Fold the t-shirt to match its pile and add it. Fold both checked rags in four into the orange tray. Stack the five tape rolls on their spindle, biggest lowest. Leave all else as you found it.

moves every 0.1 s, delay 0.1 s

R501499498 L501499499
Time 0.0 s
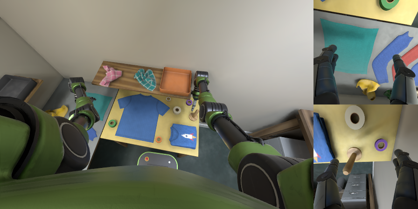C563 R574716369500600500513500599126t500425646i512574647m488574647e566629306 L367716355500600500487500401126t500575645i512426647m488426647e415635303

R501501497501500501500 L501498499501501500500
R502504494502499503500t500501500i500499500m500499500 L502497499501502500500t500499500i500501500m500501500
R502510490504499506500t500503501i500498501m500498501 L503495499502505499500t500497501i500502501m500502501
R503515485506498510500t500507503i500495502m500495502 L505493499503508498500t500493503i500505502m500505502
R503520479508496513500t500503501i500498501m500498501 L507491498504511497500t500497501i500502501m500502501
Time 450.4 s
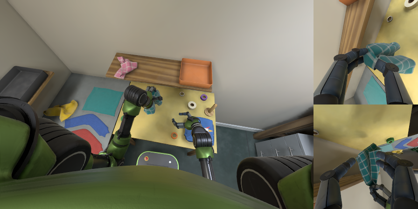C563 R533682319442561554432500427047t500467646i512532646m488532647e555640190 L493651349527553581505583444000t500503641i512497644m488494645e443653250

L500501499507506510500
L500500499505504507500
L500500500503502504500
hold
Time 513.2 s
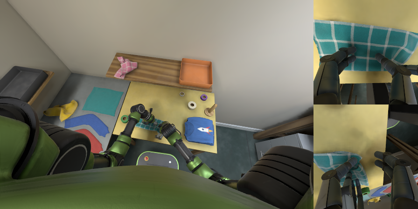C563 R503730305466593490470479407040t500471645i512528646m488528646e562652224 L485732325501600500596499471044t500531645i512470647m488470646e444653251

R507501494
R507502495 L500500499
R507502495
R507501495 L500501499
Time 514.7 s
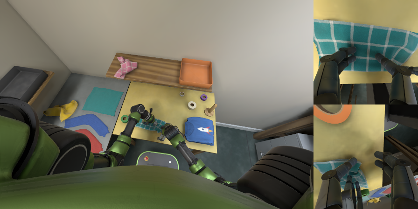C563 R506731303466593490470479407040t500471645i512528646m488528646e564651221 L484732325501600500596499471044t500531645i512470647m488470646e444653251

R499490502 L500500499
R497489504
R494490506 L500501499
R491492507
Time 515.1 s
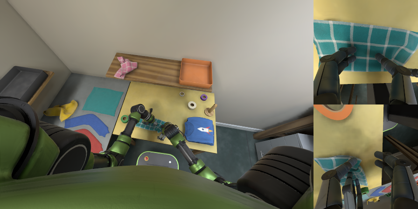C563 R506727304466593490470479407040t500471645i512528646m488528646e564651222 L485733325501600500595499470044t500531645i512470647m488470646e444653251

R489496507
R489500506
R491505504 L500501499
R493509503
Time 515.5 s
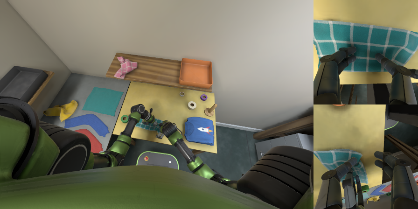C563 R502727306466593490470479407040t500471645i512528646m488528646e562652225 L485733325501600500595499470044t500531645i512470647m488470646e444653251

R496511501 L500501499
R498511500
R500509499
R500506499 L500501499
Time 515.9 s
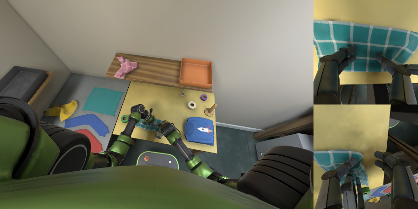C563 R501731307466593490470479407040t500471645i512528646m488528646e561652226 L485733326501600500595499470044t500531645i512470647m488470646e444653251

hold
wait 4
R500501499
R500502499
R501502499
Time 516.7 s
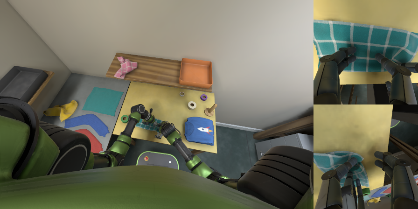C563 R501731307466593490470479407040t500471645i512528646m488528646e561652226 L485733326501600500595499470044t500531645i512470647m488470646e444653251

R502502498
R504502497
R505502495
R506502494
R507502494
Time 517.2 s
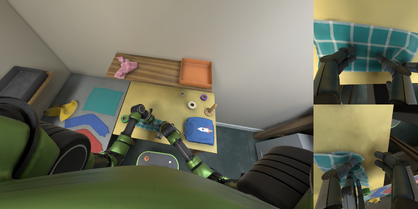C563 R502732306466593490470480407039t500472645i512528646m488528646e562652225 L485733326501600500595499470044t500531645i512470647m488470646e444653251

R507502494t500498501
R507502494 Li500499500
R507502494
R507502494
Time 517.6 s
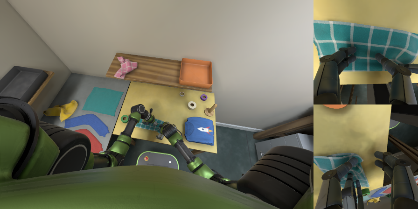C563 R504732305466593491471480407039t500472645i512528646m488528646e563652224 L485733326501600500595499470044t500531645i512470646m488470646e444653251

R507502495
R506503495
R505503496t500497500 Lm500499501
R504503496
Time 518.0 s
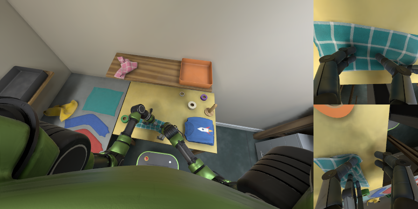C563 R506732304466593491471480407039t500472645i512528646m488528646e563652222 L485733326501600500595499470044t500531645i512470646m488470646e444653251

hold
Rt500497501
hold
hold
Li500500501
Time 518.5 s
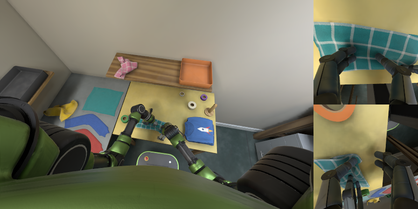C563 R506732304466593491471480407040t500471645i512528646m488528646e564651222 L485733326501600500595499470043t500531645i512470647m488470647e444653251

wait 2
R502498498
R502493498 Lm500498501
R502485498500501500500t500498501
R502477500501502501500t500500501
R508472501504505503500t500502499
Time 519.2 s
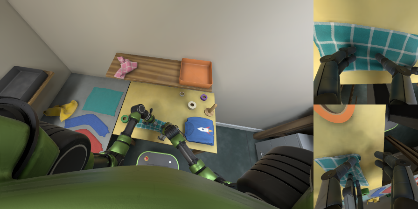C563 R507728303465593491470480407042t500468646i512528646m488528646e564651220 L485733326501600500595499470044t500531645i512470647m488470647e444653251

R514470504506508505500t500502499
R522469506508510506500
R526468509508511506500 Lm500498500
R529467510508511506500
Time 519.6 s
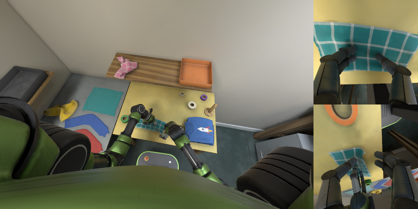C563 R513718305460592501462485409040t500471645i512528646m488528646e566649213 L485733326501600500595499470044t500531645i512470647m488470647e444653251

R529467511508510506500 Li500500499
R529467510508510506500
R528467510509510507500
R526469509510511508500
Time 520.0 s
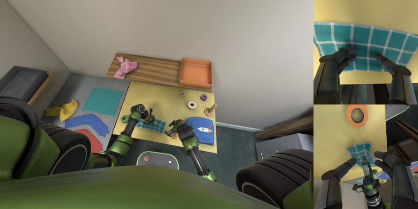C563 R522707309454588514453489413040t500471645i512528646m488528646e564646204 L484733326501600500595499470044t500531645i512470646m488470647e444653251

R525471508511511509500
R523472508512511509500
R522473508512511509500
R520474507512510509500
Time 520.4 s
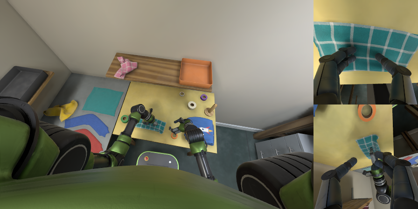C563 R529698312448580531443495418040t500471645i512528646m488528646e559643196 L484733326501600500595499470044t500531645i512470646m488470646e444653251

R519475507512510510500
R517478506511510509500
R515481505510509508500 Lm500499500
R512485504508507506500
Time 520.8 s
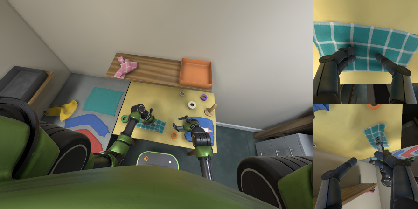C563 R535690315445570546435498424040t500471645i512528646m488528646e553641191 L484733326501600500595499470044t500531645i512470646m488470646e444653252

R509490502506505504500 Li500500501
R505494501 Lm500499501
hold
R501499500501500501500
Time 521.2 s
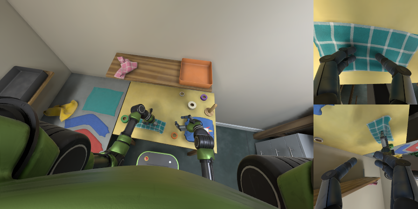C563 R537688316445566551432500427040t500471645i512528646m488528646e551640189 L485733326501600500595499470044t500531645i512470647m488470647e444653252

hold
R500500500
hold
hold
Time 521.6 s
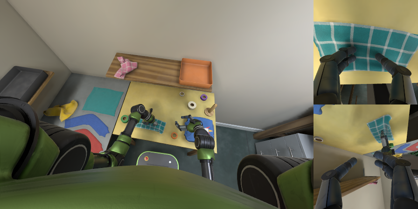C563 R537688316444565552432500427040t500471645i512528646m488528646e550640189 L484733326501600500595499470044t500531645i512470647m488470647e444653252

hold
hold
R499500500
hold
Lm500499500
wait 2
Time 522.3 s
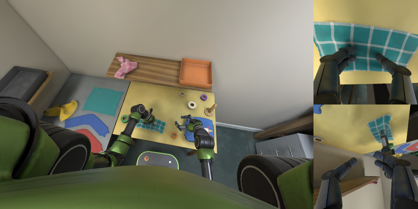C563 R537688316444565552432500427040t500471645i512528646m488528646e550640189 L484733326501600500595499470044t500531645i512470647m488470647e444653252

L500502500m500500501
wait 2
Li500500499m500499500
Lt500498500i500503499m500503499
Lt500492499i500507499m500507499
Lt500487497i500510498m500511498
Lt500486496i500511498m500512498
Lt500487496i500511497m500512497
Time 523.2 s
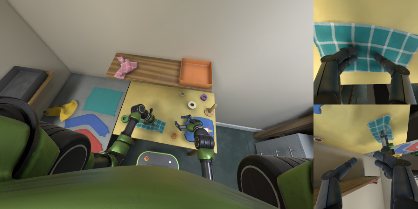C563 R537688316444565551432500427040t500471645i512528646m488528646e550640189 L485733326501600500595499470028t500522644i512477645m488477645e444653252

L500501499t500507503i500495502m500495502
Lt500509504i500495503m500494503
L499501499m500493503
L499502499t500502501m500497501
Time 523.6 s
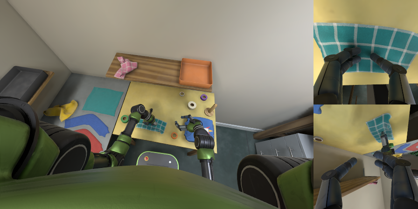C563 R537688316444565551432500427040t500471645i512528646m488528646e550640189 L485733326501600500595499470026t500523645i512479646m488480646e444653252

Lt500497499i500501500m500501500
R499500500 Lt500493498i500503499m500504499
Lt500494499i500502500m500503500
Lt500491498i500505499m500506499
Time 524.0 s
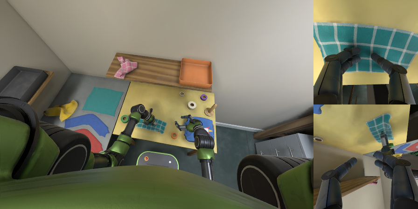C563 R537688316444565551432500427040t500471645i512528646m488528646e550640189 L484733326501600500595499470019t500518644i512481645m488482645e444653252

Lt500489496i500508498m500508498
Lt500486494i500512496m500512496
Lt500490496i500509497m500509497
Lt500496500i500504500m500505500
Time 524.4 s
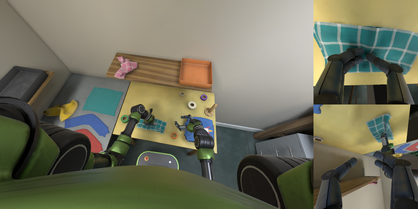C563 R537688316444565551432500427040t500471645i512528646m488528646e550640189 L485734326501600500595499470000t500505639i512491642m488492642e444653252

L500501500t500514507i500491505m500490505
Lt500513507i500492505m500491505
L500502499i500492504m500491504
Lt500503502i500496502m500497502
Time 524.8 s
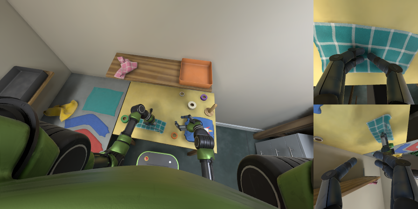C563 R537688316444565552432500427040t500471645i512528646m488528646e550640189 L485733326501600500595499470006t500513644i512489645m488489645e444653252

L499503499t500498500i500500501m500500501
Lt500493497i500504499m500504499
L499502499t500487494i500509497m500509497
Lt500483492i500513495m500513495
Lt500486493i500511495m500512495
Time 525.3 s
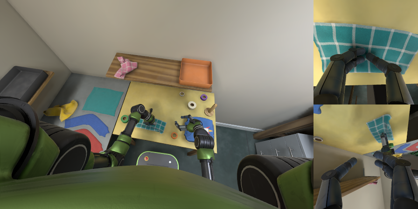C563 R537688316444565551432500427040t500471645i512528646m488528646e550640189 L484734326501600500595499470000t500504641i512494643m488494643e444653252

L500501499t500490496i500509497
L500499499t500508505i500495503m500495503
Lt500501502i500501501m500501501
Lt500493496i500507497m500507497
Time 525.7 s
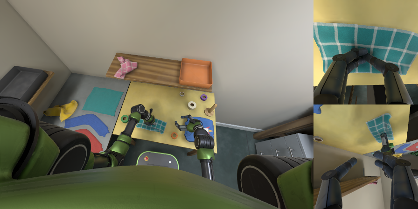C563 R537688316444565551432500427040t500471645i512528646m488528646e550640189 L485734326501600500595499470000t500504642i512495644m488495644e444653252

Lt500488493i500511495m500511495
Lt500488494
L500500500t500508505i500495503m500495503
L500499500t500505505i500498503m500498503
L500498500t500503504i500499503m500499503
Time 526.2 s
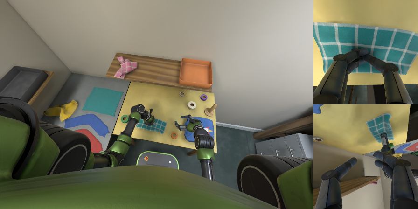C563 R537688316444565551432500427040t500471645i512528646m488528646e550640189 L485734326501600500595499470000t500504643i512496644m488496644e444653252

L499496500t500500502i500501502m500501502
L499494500t500503501i500497501m500497501
L500492500t500510501i500491501m500491501
L500492499t500504501i500498500m500498500
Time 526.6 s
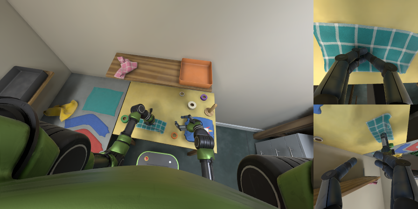C563 R537688316444565551432500427040t500471645i512528646m488528646e550640189 L484732326501600500595499470000t500505645i512495647m488495647e444653251

L501494499t500509500i500492500m500492500
L501496498t500501500i500499500m500499500
L502498499500500501500t500509500i500490500m500490500
L503499499t500502500i500498500m500498500
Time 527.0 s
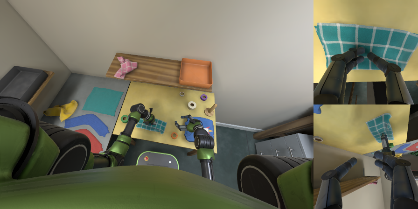C563 R537688316444565551432500427040t500471645i512528646m488528646e550640189 L485730326501600500595499470007t500513645i512488647m488489647e444653251

L504499499t500509500i500491500m500491500
L504500499501500501500t500502500i500499500m500499500
L504500498t500509500i500491500m500491500
L503500498t500503500i500498500m500498500
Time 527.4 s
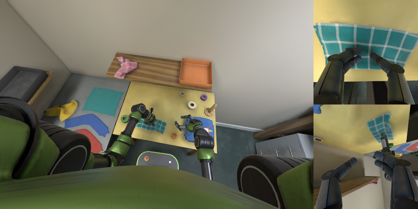C563 R537688316444565551432500427040t500471645i512528646m488528646e550640189 L486730325500600500595500470020t500520646i512482647m488482647e444653251

Lt500508500i500491500m500491500
L502500499t500502500i500498500m500498500
L501501499t500508500i500491500m500491500
L501502499500500501500t500502500i500499500m500499500
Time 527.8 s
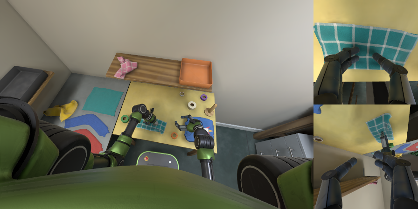C563 R537688316444565551432500427040t500471645i512528646m488528646e550640189 L487730325499600501595501470032t500526646i512476647m488476647e444653251

L500503500t500508500i500491500m500491500
L500503500t500506500m500493500
hold
hold
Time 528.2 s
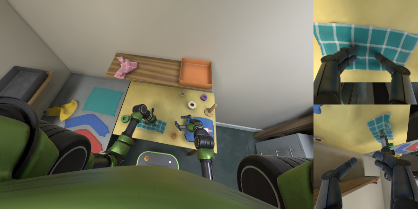C563 R537688316444565551432500427040t500471645i512528646m488528646e550640189 L487731325499600501595501470047t500533646i512468647m488469647e444653251

hold
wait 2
L500501499
L500502499
L500504499
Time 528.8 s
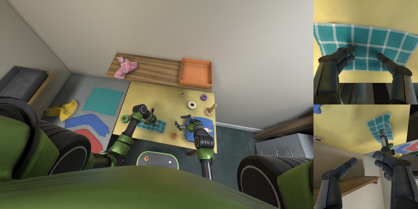C563 R537688316444565551432500427040t500471645i512528646m488528646e550640189 L487732325499600501595502470051t500535646i512467647m488467647e444653251

L500504500
L499504500
L499504500
Lt500501500
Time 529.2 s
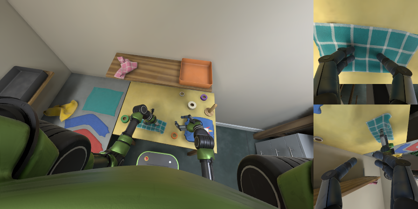C563 R537688316444565551432500427040t500471645i512528646m488528646e550640189 L487733325499600500595501470051t500535646i512467647m488467647e444653252

L500503499500500500500i500499500
hold
Lt500501500m500499500
hold
Li500499499
Lm500499499
hold
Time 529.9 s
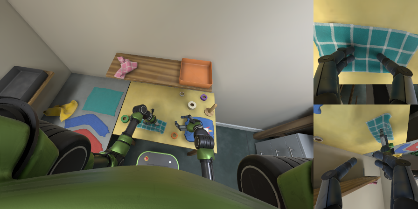C563 R537688316444565552432500427040t500471645i512528646m488528646e550640189 L487733325499600501595501470051t500534645i512466646m488466646e444653252

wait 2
Lt500502501i500500501m500500501
L499503500500500500500
Lt500503501
hold
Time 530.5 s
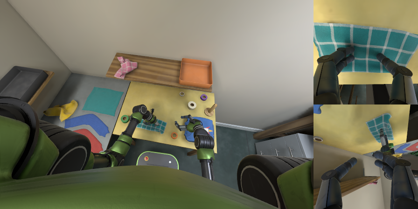C563 R537688316444565552432500427040t500471645i512528646m488528646e550640189 L487733325500600500595500470051t500535645i512466646m488466646e444653252

Lt500498500i500501500m500501500
L500503499t500493499i500504500m500504500
Lt500489498i500507499m500507499
Li500508499m500508499
L499502499t500489498i500510499m500510499
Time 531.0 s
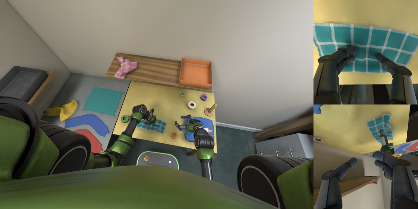C563 R537688316444565552432500427040t500471645i512528646m488528646e550640189 L487733326500600501595501470041t500528644i512470646m488470646e444653252

Lt500494499i500507499m500507499
L500502499t500497500i500504500m500504500
L500503499t500503501i500499501m500499501
Lt500508502i500495501m500495501
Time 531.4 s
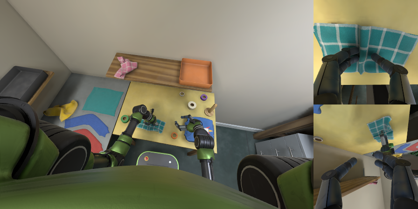C563 R537688316444565551432500427040t500471645i512528646m488528646e550640189 L487733325499600501595501470028t500521643i512477645m488476645e444653252

Lt500509502i500494501m500495501
Lt500509502i500494502m500494502
Lt500508502i500494502m500494502
L499503499t500506502i500497502m500497502
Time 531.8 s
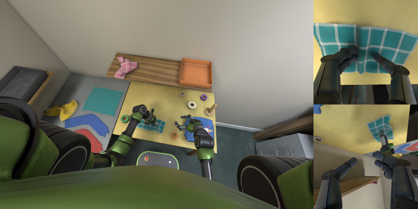C563 R537688316444565552432500427040t500471645i512528646m488528646e550640189 L487733326500600501595500470038t500528645i512473646m488473646e444653252

L499503499
Lt500498500i500502500m500501500
Lt500490497i500507498m500507498
L499503499t500484495i500512497m500512497
hold
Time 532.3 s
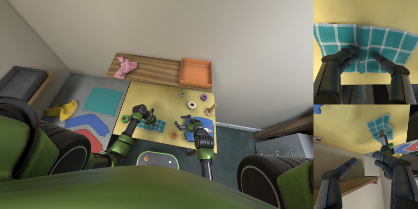C563 R537688316444565551432500427040t500471645i512528646m488528646e550640189 L487733326500600501595501470027t500522643i512478645m488478645e444653252

Lt500487497i500511498m500511498
L500501499t500509504i500494503m500494503
L500502499i500490503m500490503
L500500499t500512504i500487504m500487504
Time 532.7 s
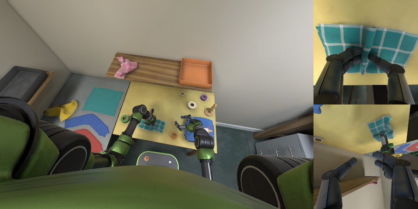C563 R537688316444565551432500427040t500471645i512528646m488528646e550640189 L487733325500600501595501470020t500519644i512482645m488482645e444653252

L499501499t500508502i500489503m500489503
Lt500506502i500491502m500491502
Lt500505501
hold
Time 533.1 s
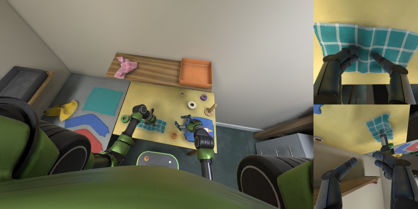C563 R537688316444565552432500427040t500471645i512528646m488528646e550640189 L487733326499600501595501470034t500525646i512474647m488474647e444653252

Li500496501
Li500497501m500497501
Li500498501m500498501
Lt500501501i500499501m500499501
hold
Li500500501m500500501
Lt500500501
Lt500499500i500501500m500501500
hold
L499503499i500501499m500502499
Lt500496499i500505499m500505499
Lt500492498i500507498m500506498
